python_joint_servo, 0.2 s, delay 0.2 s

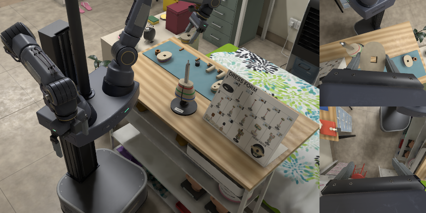R joints 19 -6 2 93 -19 87 -18, 323 -399 433, 0 0 -100, 0 100 0, 110. L joints 55 12 8 78 -12 104 8, 248 498 366, -29 -40 -87, -81 59 0, 65. Torso joints 583. Base. Camera 980 -887 1320, -40 62 -68, 83 56 3
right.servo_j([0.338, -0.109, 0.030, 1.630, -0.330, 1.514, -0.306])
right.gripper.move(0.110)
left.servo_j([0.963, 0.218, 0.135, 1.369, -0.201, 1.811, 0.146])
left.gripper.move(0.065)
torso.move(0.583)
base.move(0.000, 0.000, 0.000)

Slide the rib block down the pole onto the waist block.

right.servo_j([0.338, -0.109, 0.030, 1.630, -0.329, 1.515, -0.307])
left.servo_j([0.676, 0.199, 0.330, 1.486, -0.393, 1.877, 0.019])
left.gripper.move(0.059)
